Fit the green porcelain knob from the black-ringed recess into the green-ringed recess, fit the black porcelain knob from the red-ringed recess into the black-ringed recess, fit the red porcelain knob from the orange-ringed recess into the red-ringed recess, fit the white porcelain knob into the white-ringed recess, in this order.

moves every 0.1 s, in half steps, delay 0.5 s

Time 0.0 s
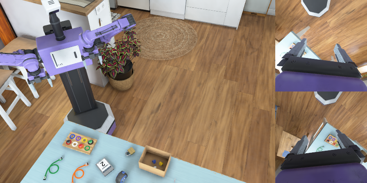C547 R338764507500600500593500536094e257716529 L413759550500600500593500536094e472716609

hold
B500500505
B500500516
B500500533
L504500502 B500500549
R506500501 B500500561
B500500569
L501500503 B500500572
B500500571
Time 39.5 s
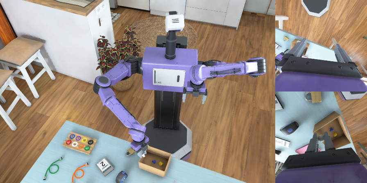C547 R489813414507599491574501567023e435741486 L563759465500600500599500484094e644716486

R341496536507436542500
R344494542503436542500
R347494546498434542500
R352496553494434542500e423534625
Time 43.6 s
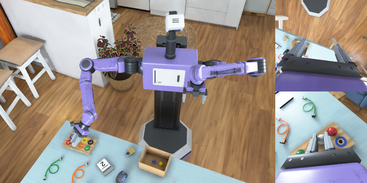C547 R377835448444567451435500576023e403760549 L563759465500600500599500484094e644716486

R500500500500500500511
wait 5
R500498500
R502480501
R503460504500500500518
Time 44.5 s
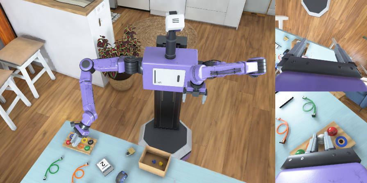C547 R377835448444567451434500576023e403760549 L563759465500600500599500484094e644716486

R512434511
R520418522500500500524
R532406530
R535404537500500500517
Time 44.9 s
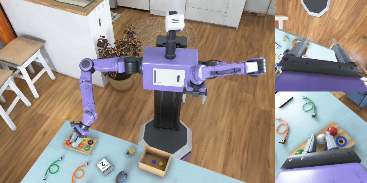C547 R377836448444567451434500576034e403760549 L563759465500600500599500484094e644716486

R536410535
R532424533
R521450520
R511476510
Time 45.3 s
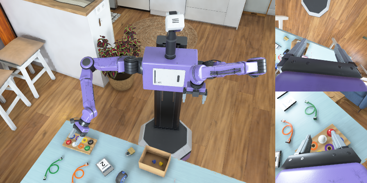C547 R379826450444567451434500575077e404761555 L563759465500600500599500484094e644716486

hold
hold
R500500500
hold
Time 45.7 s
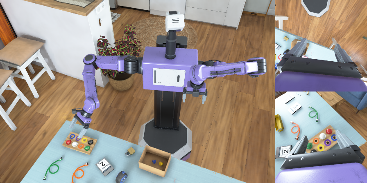C547 R385811455444567451434501575094e406764565 L563759465500600500599500484094e644716486

hold
hold
hold
hold
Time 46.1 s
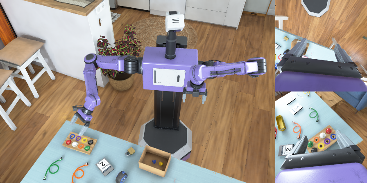C547 R386808457444567451434500575094e407764567 L563759465500600500599500484094e644716486

hold
hold
hold
hold
